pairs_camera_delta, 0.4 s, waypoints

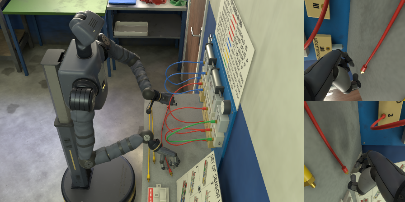R 99 357 1582, 14 99 4, 97 -14 17, 10, tips 17 29 106, 17 65 108, 6 44 74, -10 40 66, -21 40 59. L 108 12 1950, 15 10 98, -97 -19 17, 10, tips 17 -29 106, 18 -65 108, 7 -43 75, -10 -40 66, -22 -39 59. Base. Camera 2197, 1 -73 -68

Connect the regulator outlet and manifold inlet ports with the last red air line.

R: position x=-1 y=+24 z=+23 rotation rx=-0.2 ry=-1.3 rz=-1.1 grip=+1 thumb thumb_x=+0 thumb_y=+0 thumb_z=+0 index index_x=+0 index_y=+0 index_z=+0 middle middle_x=+0 middle_y=+0 middle_z=+0 ring ring_x=+0 ring_y=+0 ring_z=+0 little little_x=+0 little_y=+0 little_z=+0 | L: position x=-1 y=+27 z=+22 rotation rx=-0.3 ry=+0.5 rz=-0.5 grip=+1 thumb thumb_x=+0 thumb_y=+0 thumb_z=+0 index index_x=+0 index_y=+0 index_z=+0 middle middle_x=+0 middle_y=+0 middle_z=+0 ring ring_x=+0 ring_y=+0 ring_z=-1 little little_x=+0 little_y=+0 little_z=+0 | base forward=+0 left=+0 turn_left=+0.0
